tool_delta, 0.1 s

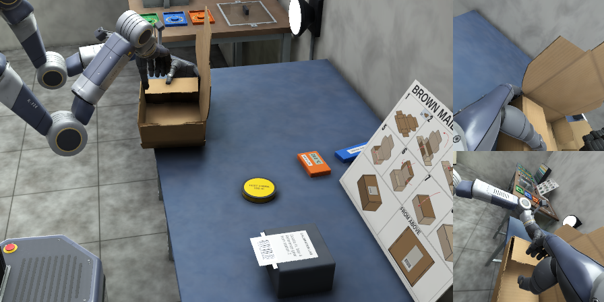R -211 681 1383, -1 100 9, 20 -9 98, 49, tips 15 18 124, 21 81 125, 4 83 125, -12 83 121, -27 85 109. L -113 744 1477, 16 15 -98, -96 -21 -19, 96, tips 17 11 122, 21 -106 124, 4 -107 125, -12 -107 122, -28 -103 103. Base. Camera 1638, 0 55 83, 100 0 0

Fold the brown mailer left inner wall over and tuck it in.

R500522495483501493507t500494500i500502500m500500500r500500500l500500500 L497499500500500500491t495496501i500501501m500500500r500500499l499498499 B500500500
